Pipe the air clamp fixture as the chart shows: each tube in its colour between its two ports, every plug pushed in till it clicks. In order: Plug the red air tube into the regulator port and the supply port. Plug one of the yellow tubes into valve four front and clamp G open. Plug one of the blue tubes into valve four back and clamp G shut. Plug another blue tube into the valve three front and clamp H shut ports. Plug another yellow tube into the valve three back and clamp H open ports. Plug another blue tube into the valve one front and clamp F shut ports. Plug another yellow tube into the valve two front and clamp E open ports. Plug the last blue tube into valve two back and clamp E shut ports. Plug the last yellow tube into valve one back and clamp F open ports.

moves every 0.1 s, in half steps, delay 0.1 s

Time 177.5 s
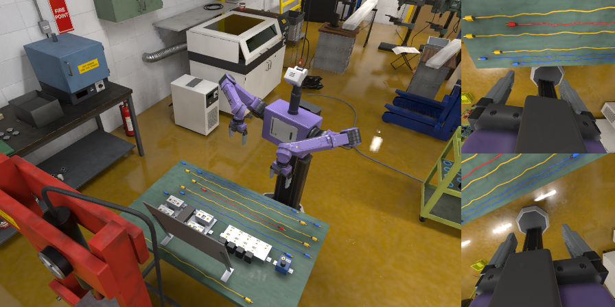C540 R517776612500600500428500569094e500720694 L574792540500600500428500569094e656719549

hold
B504500502
B516500509
B531500517
B544501524
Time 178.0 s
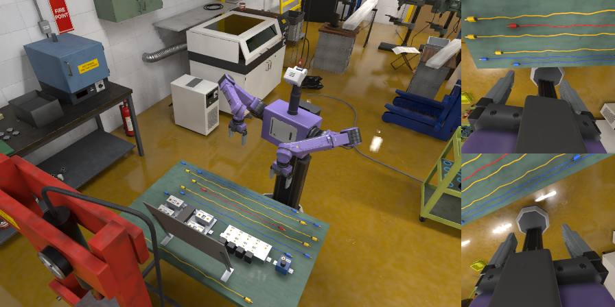C540 R516775609500600499427500568094e498720691 L574791538499600499427500568094e655719548

B554501530
L498504492 B559502532
B559502532
B554502529
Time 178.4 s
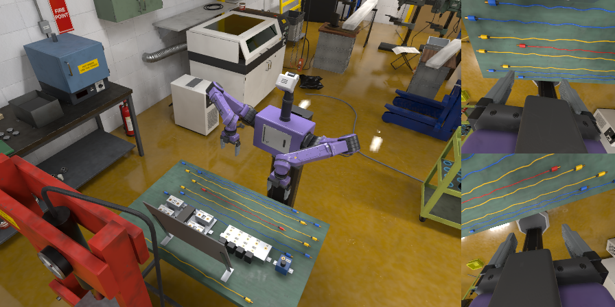C540 R505776582500600500421500561094e481720666 L569792516500600500421500561094e650719535

B544501523
B531501516
L501498507 B516500508
L502496508
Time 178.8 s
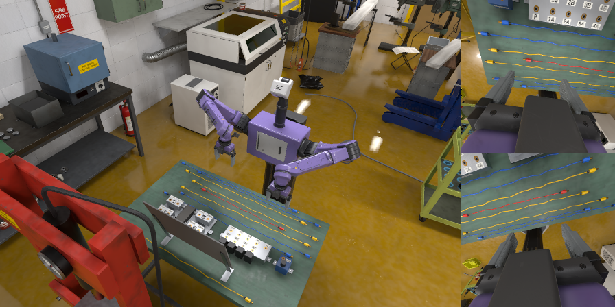C540 R498776562500600501417500556094e469720642 L567792500500600500417500556094e647719524

hold
hold
hold
hold
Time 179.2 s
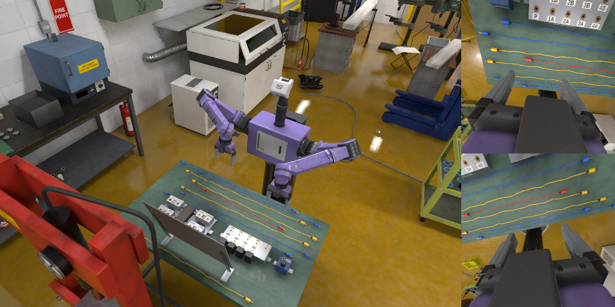C540 R499775563500600500417500556094e468720641 L567791501500600500417500556094e646719523

hold
hold
hold
hold
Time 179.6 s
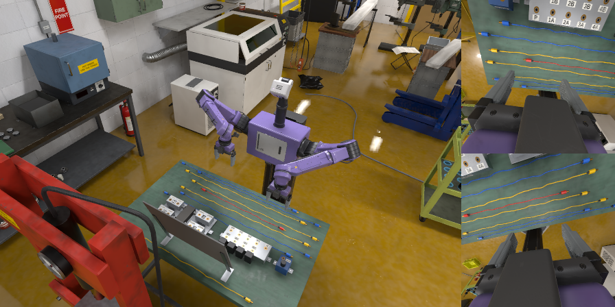C540 R499776563500600500417500556094e468720641 L567792501500600500417500556094e646719523

R498502495499500502500
R494504485495502504500
R489506475488504509500
R484508463482504513500
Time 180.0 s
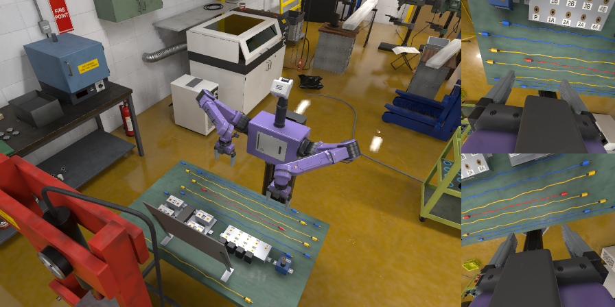C540 R498776561498600498418500557094e468720640 L567792501500600500417500556094e646719523

R481508453475504516500
R479508438469506519500
R480506425461506522500
R485502412454502520500
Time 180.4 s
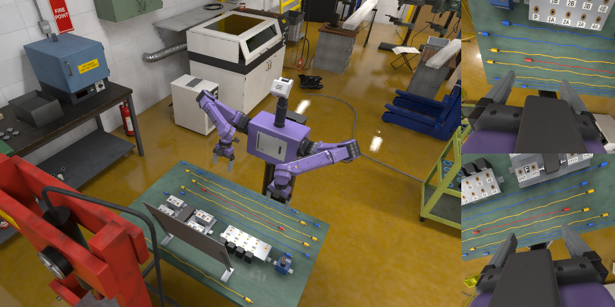C540 R495778552488598482420501559094e468720639 L567792501500600500417500556094e646719523

R494492400448498519500
R507484394443494516500e505498478
R525476390437488511500e505498478
R544470392435480505500e504498480
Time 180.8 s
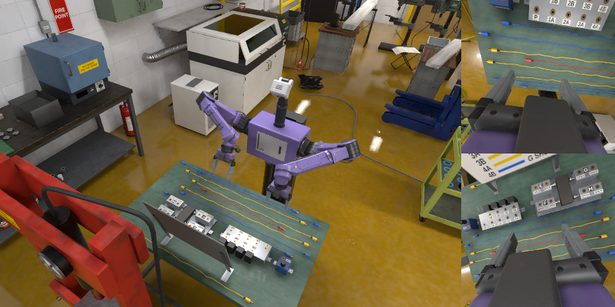C540 R494776533477585452418510557094e469720635 L567792501500600500417500556094e646719523

R562464397436470501500e502502480
R571460409439460498500e500506484
R573460426444452498500e495508493
R569464447451444502500e493508501
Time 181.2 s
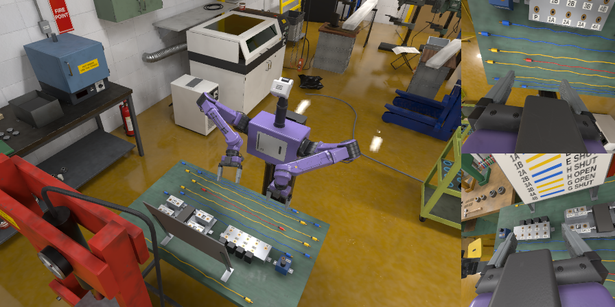C540 R505770515490560421410528533094e470720630 L567792501500600500417500556094e646719523

R568476469457436508500e490508506
R573492493465430510500e491510509
R584514517476424510500e493510505
R597540543492420510500
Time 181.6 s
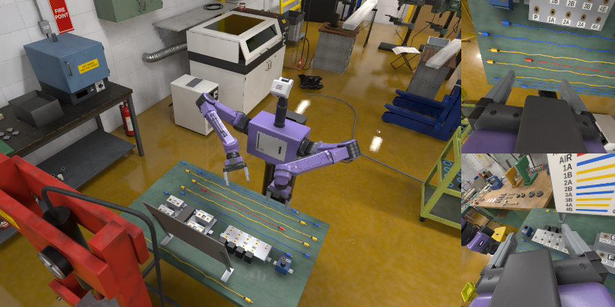C540 R518766510522538410404527488094e469721630 L567792501500600500417500556094e646719523

R605568570509416509500e500504488
R604594597525416512500e504500481
R584620620540418518500e507498474
R553636639553424527500e510498474
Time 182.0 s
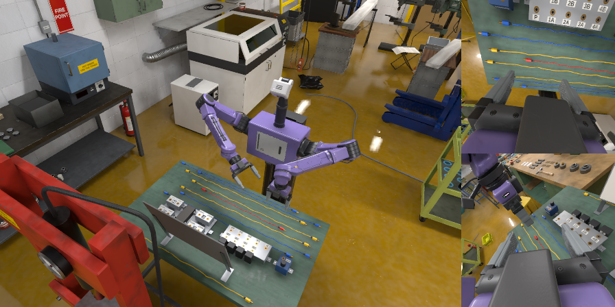C540 R537779523561546435421524443094e469722629 L567792501500600500417500556094e646719523

R514642652561432539500e510498474
R473642659567440549500e513496473
R434632656566448558500e513496473
R401616644563454567500e513498473
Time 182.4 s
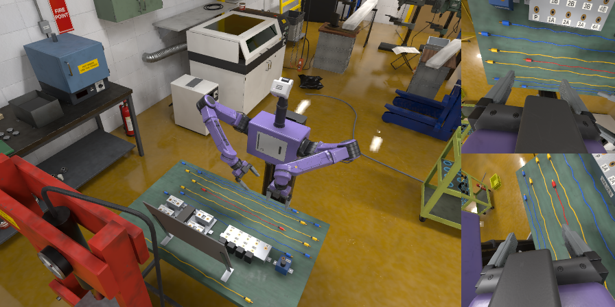C540 R538804550563576485442532425094e470722625 L567792501500600500417500556094e646719523

R374594627559462574500e513498473
R357572608552468579500e513498473
R347548589544472582500e515496474
R346526570535476581500e515496477
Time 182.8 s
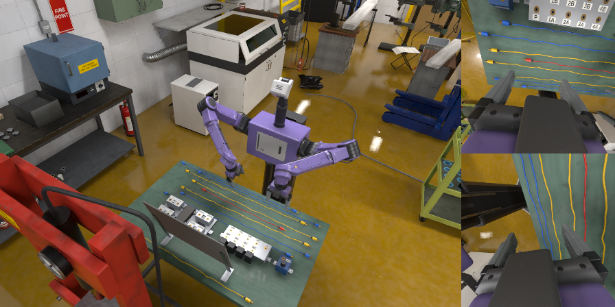C540 R515821573522594526445534424094e472722621 L567792501500600500417500556094e646719523

R351506550528478577500e514498478
R361492532521480573500e512498479
R377480516515482568500e512500479
R393474507512484561500e511500481
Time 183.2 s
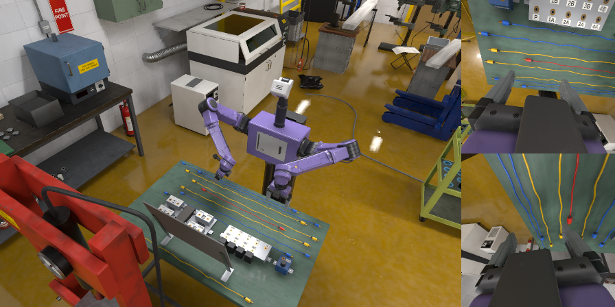C540 R489822581474588540442519421094e473721618 L567792501500600500417500556094e646719523

R413472500507486554500e509500484
R431472496503488543500e507498488
R448476494502490533500e506498490
R463482496501492523500e506498494
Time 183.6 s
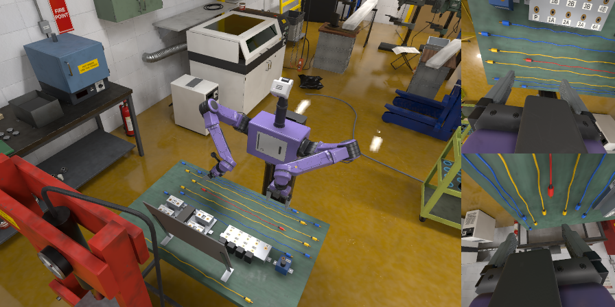C540 R474817581445573540445504416094e475722615 L567792501500600500417500556094e646719523

R479490497501496514500e505500496
R491494500501498507500e501500498
Re501500498
hold
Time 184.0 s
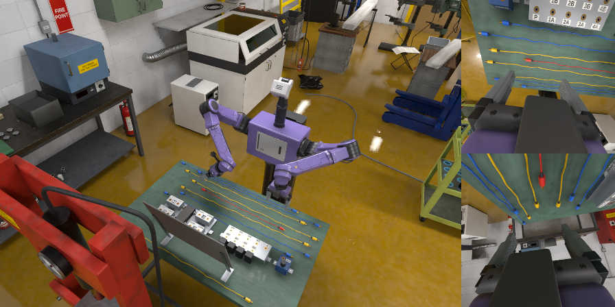C540 R470815580438568539447500415094e475721615 L567792501500600500417500556094e646720523

R500500500
hold
R499502497 L502504501501502498500
R497504496 L505514503501512494500
R495508493 L510524506502522488500
R492512489 L515534506504530481500
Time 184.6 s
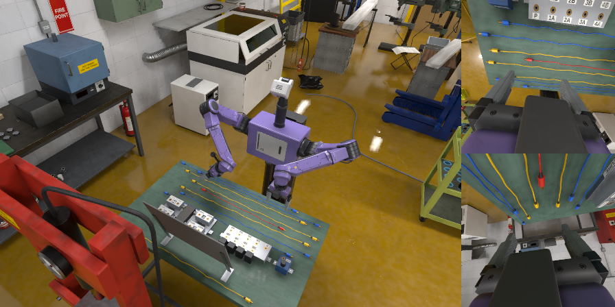C540 R470816580438568539447500415094e475722614 L568793501502600501420501559094e646720523

R492516486500500500490 L517538507504534477490
R492518486 L517540507505538475500
R492518489500500500482 L517540507505538475491
R494520490 L517540507505538478500e467514482
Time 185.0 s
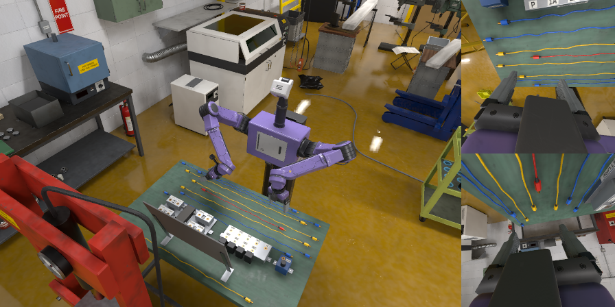C540 R468819578438568539447500415075e475724612 L571800502516599501436510576075e640720521

R495520493498498499489 L517540507505538478489e467516482
R497520494 L517540507505538478500e466516483
R497520494500500500489 L518540505505540475489e461512488
R497520494 L516540504505538475500e459514487
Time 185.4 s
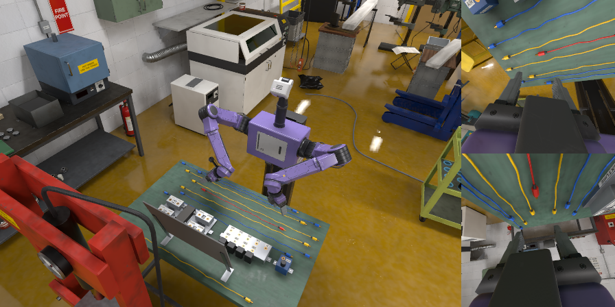C540 R467822576438568538448500415053e474726610 L574808503531595499458515589053e634723518

R497522496500500500489 L514540503504538477489e459514487
R497522496 L514540503504538477500e461516488
R497522496498500499492 L514538503504538477491
R499522497500500500500 L514538503505538475500
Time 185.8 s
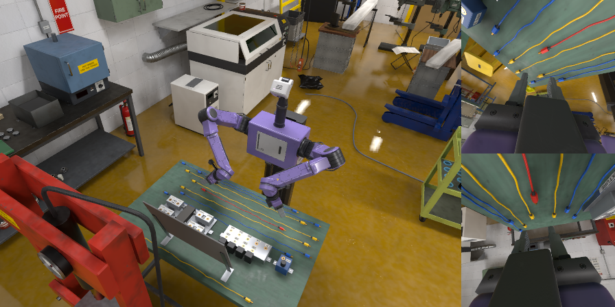C540 R467826575438568539447500415034e474729607 L576815504544590492484517597033e627725515

R499522497500500500493 L511538501504538477494
R499522497 L511540501504540477500
R499522497 L510540499504540477500e460528489
R498522499 L509540500506538476500
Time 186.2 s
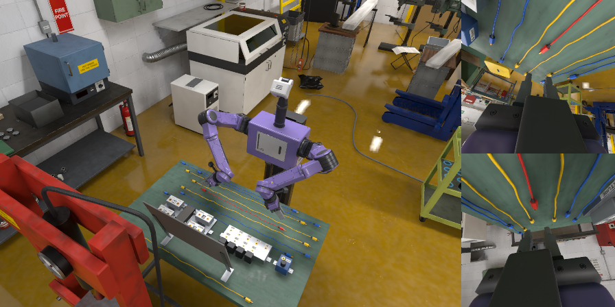C540 R466830575438568539447500415027e474732605 L579823504554582482511514598027e619728514

R500522500e492518493 L507540499505538478500
R500522500 L507540499505538478500
R500522500 L505538498504538477500
R500520500 L504536497503534479500
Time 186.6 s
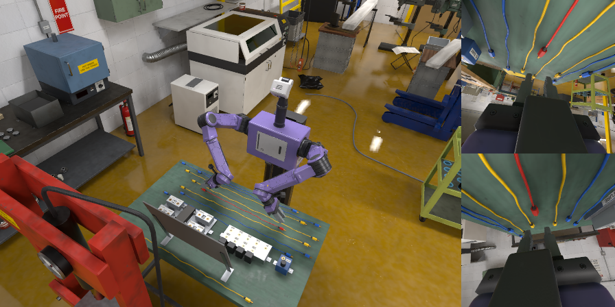C540 R466835574438568539447500415027e473735603 L580830504560575471536507593027e611734512

R500518500 L502536497504530481500e468532496
R500520500 L501540498502522488500e477536492
R500520500 L503540499502514492500
R502514501 L502526501
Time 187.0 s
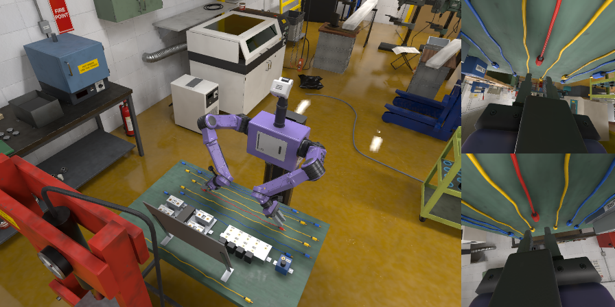C540 R466838574438568539447500415027e473737602 L580837504562569462552500585027e605740511

L500512500
R500500500
hold
hold
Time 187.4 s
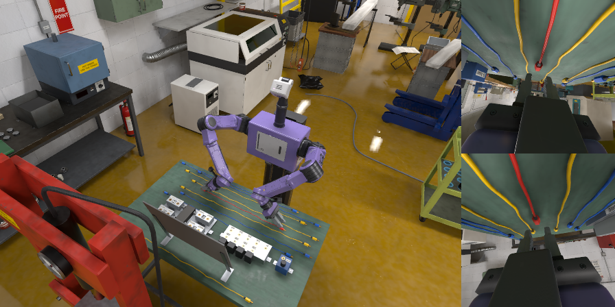C540 R466840575438568539447500415027e473739601 L580840504562568461553500585027e603742511

R500516500 L501516498
R500532500500502500500 L503532499
R499540502e496532486 L503540499
R500536500 L500534500499500502500
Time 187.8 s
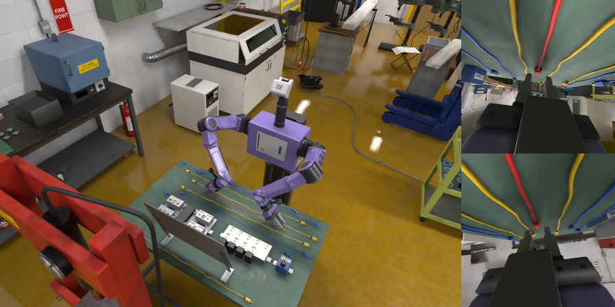C540 R466843575438568539447500415027e473740600 L581843504562568461553500585027e603744510

R500522500 L497522496
L497508496
L499502497
hold
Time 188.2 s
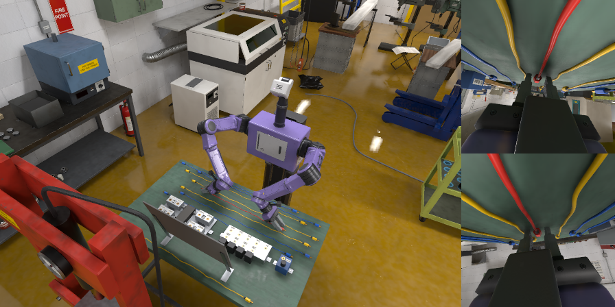C540 R466847575438568539446500416027e473744598 L581847503562568461553500585027e601747510

hold
R500502500500500500473 L499502497500500500473
hold
hold
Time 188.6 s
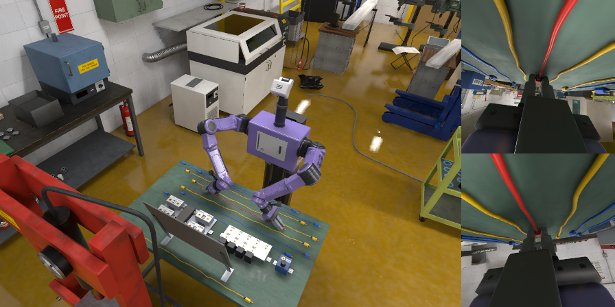C540 R466847575438568539447500415015e473744598 L581847503562568461553500585015e601747510

hold
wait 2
R511478484 L500484491
R526452466500502500500 L500466484500498500500e522482498
R540426449500508500500 L502446480500486500500
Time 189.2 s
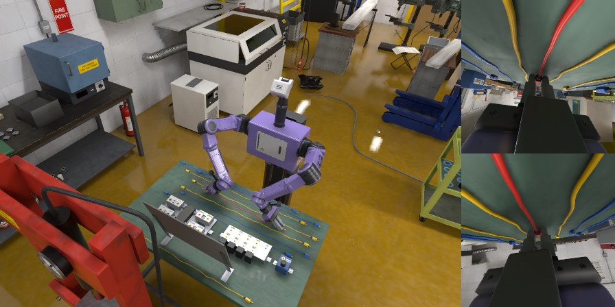C540 R467845573438568539447500416015e473743598 L580845502562568461553500585015e601747510

R549418445498516499500e539460483 L506438481501474503500
R549426445493520492500e526466494 L503440483503468511500
R546440450486520483500 L499452486508468518500
R542450453481518476500 L496460486510470526500
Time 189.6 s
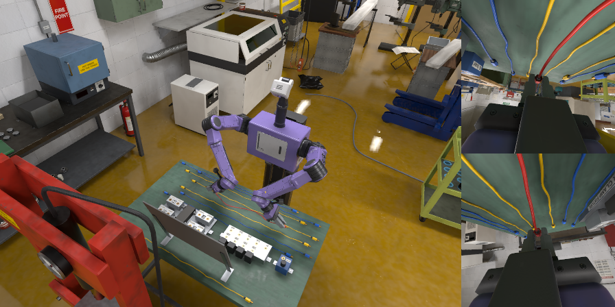C540 R476831563444571543439499421015e479736596 L581835499564571471540501592015e607740510

R542454453478518474500 L496462486511472529500
R543456451478518474500 L496462486509472533500
R547458448477518476500e490490517 L495462484507472533500
R546460446476518477500e492494514 L495464484507472533500
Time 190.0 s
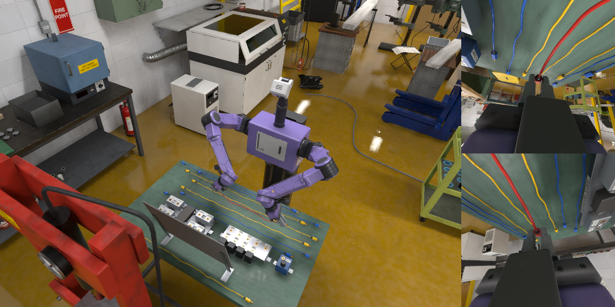C540 R484822554461584538430500428015e479732599 L580828496553584487522501597015e620736509

R546462446476518477500e493496512 L495464481505472532500
R546464443474516476500e495496509 L493464480505472532500
R548466442473516478500e496496507 L492462477502472533500
R549468440472516480500e498498503 L493464476499472534500
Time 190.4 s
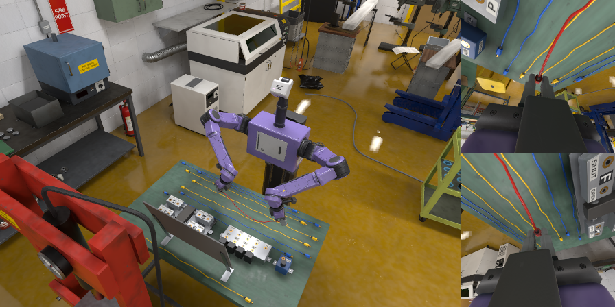C540 R493815544478594527423500437015e478731601 L579821493535594498504501600015e633735510

R549470440472518480500e499500502 L494464474498472533500
R550472439472518480500e498502499 L493466471498472533500
R548474438472518480500e499504497 L491466470495472534500
R549478436471516482500e500504496 L491466467493474533500
